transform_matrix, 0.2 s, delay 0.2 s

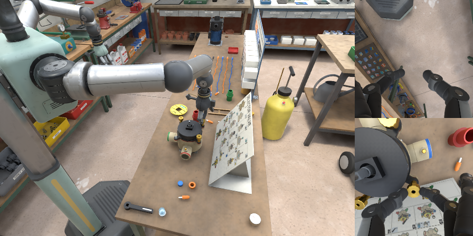R 576 -400 159, -1 -1 -100, 95 31 -1, 19, tips 0 -20 144, 23 86 142, 0 17 145, -23 90 140. L 455 302 286, 0 1 -100, -1 100 1, 32, tips 0 26 145, 23 -103 129, 0 -24 147, -23 -100 131. Base. Camera -65 -874 857, 52 55 -65, 69 -72 -5
right matrix: -0.309 0.951 -0.006 0.576 0.951 0.309 -0.005 -0.400 -0.003 -0.008 -1.000 0.159; gripper: 0.019; thumb: 0.000 -0.020 0.144; index: 0.023 0.086 0.142; middle: 0.000 0.017 0.145; ring: -0.023 0.090 0.140
left matrix: -1.000 -0.006 0.003 0.455 -0.006 1.000 0.006 0.302 -0.003 0.006 -1.000 0.286; gripper: 0.032; thumb: 0.000 0.026 0.145; index: 0.023 -0.103 0.129; middle: 0.000 -0.024 0.147; ring: -0.023 -0.100 0.131
base: 0.000 0.000 0.000

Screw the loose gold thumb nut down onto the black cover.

right matrix: 0.519 0.855 -0.006 0.576 0.855 -0.519 -0.001 -0.399 -0.004 -0.004 -1.000 0.158; gripper: 0.004; thumb: 0.000 -0.002 0.137; index: 0.023 0.081 0.144; middle: 0.000 -0.009 0.133; ring: -0.023 0.089 0.141
left matrix: -1.000 -0.006 0.003 0.455 -0.006 1.000 0.006 0.302 -0.003 0.006 -1.000 0.285; middle: 0.000 -0.024 0.146; ring: -0.023 -0.103 0.128
